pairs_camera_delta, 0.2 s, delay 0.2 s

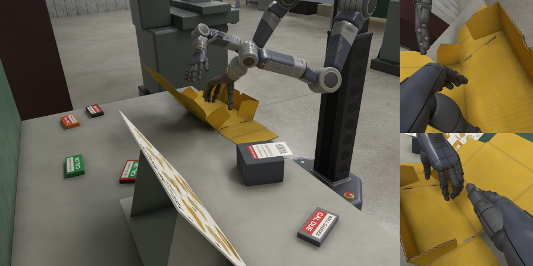R 29 -226 1466, 28 94 18, -39 29 -87, 28, tips 55 104 74, 27 141 101, 5 154 102, -17 145 98, -40 123 85. L 81 -118 1326, -12 92 36, 64 35 -69, 90, tips 15 7 125, 21 -96 127, 4 -101 125, -13 -102 122, -28 -100 104. Base. Camera 1380, -6 -89 -46

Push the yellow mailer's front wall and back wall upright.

R: position x=+18 y=+23 z=-6 rotation rx=-4.0 ry=-14.3 rz=-8.8 grip=+1 thumb thumb_x=+0 thumb_y=+0 thumb_z=+0 index index_x=+0 index_y=+3 index_z=-4 middle middle_x=+0 middle_y=-1 middle_z=+1 ring ring_x=+0 ring_y=+0 ring_z=+0 little little_x=+0 little_y=+0 little_z=+0 | L: position x=+30 y=-35 z=-33 rotation rx=+6.8 ry=-9.3 rz=-5.5 grip=+3 thumb thumb_x=+1 thumb_y=+2 thumb_z=-1 index index_x=+1 index_y=-6 index_z=-2 middle middle_x=+0 middle_y=-1 middle_z=+0 ring ring_x=+0 ring_y=-1 ring_z=+0 little little_x=+0 little_y=-1 little_z=-1 | base forward=+0 left=+0 turn_left=+0.0
